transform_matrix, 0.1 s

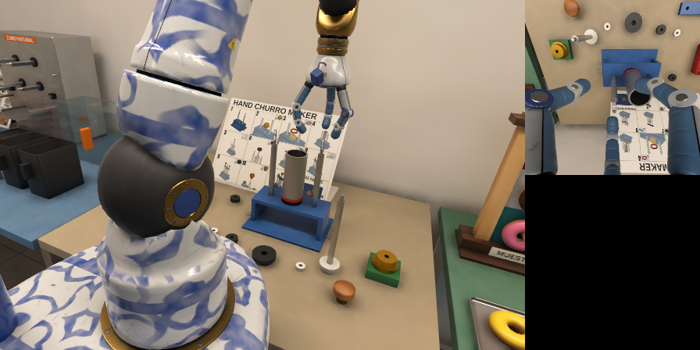R 498 -66 313, -1 0 -100, 51 86 -1, 64, tips 0 -40 146, 35 20 147, -35 20 146. Base. Camera -162 -204 511, 83 34 -44, 40 -91 5
matrix: -0.858 0.514 -0.009 0.498 0.514 0.858 -0.004 -0.066 0.005 -0.008 -1.000 0.313; gripper: 0.064; thumb: 0.000 -0.040 0.146; index: 0.035 0.020 0.147; middle: -0.035 0.020 0.146
base: 0.000 0.000 0.000

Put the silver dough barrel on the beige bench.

matrix: -0.858 0.513 -0.005 0.524 0.513 0.858 -0.001 -0.037 0.004 -0.003 -1.000 0.312; gripper: 0.065
